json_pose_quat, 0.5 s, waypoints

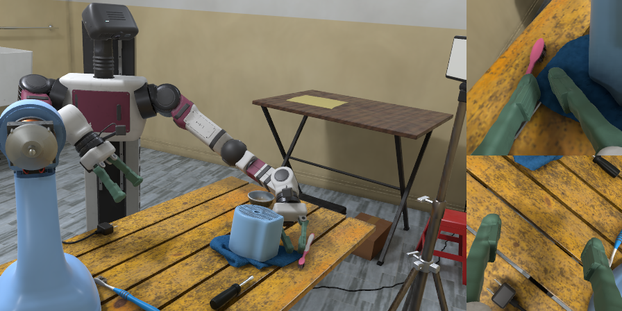R 537 128 153, 22 68 -70, 95 -31 0, 88. L 587 549 19, 85 -1 -52, -1 -100 0, 12. Camera 1526 240 568, -94 13 -31, 12 99 7
{"right": {"position": [0.537, 0.128, 0.153], "rotation": [0.226, -0.745, -0.544, -0.312], "gripper": 0.088}, "left": {"position": [0.587, 0.549, 0.019], "rotation": [0.001, 0.872, -0.003, 0.489], "gripper": 0.012}}

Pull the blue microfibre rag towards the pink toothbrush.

{"right": {"position": [0.538, 0.130, 0.152], "rotation": [0.226, -0.745, -0.545, -0.310]}, "left": {"position": [0.583, 0.562, 0.015], "rotation": [0.000, 0.875, -0.003, 0.485]}}
